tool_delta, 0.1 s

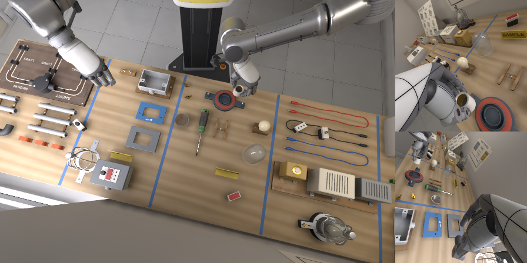R -288 592 347, 0 100 0, 72 0 -69, 11, tips 17 32 123, 18 70 124, 7 47 80, -11 43 71. L 176 714 378, -6 100 5, -77 -8 63, 27, tips 15 -29 134, 25 -72 135, 6 -71 135, -11 -47 60. Base. Camera 1675, 2 96 28, 100 -2 0

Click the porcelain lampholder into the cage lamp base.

R500500500500500500499t500500500i500499500m500500500r500500500 L523523531496500500485t503466487i497518494m500517493r500500500 B500500500
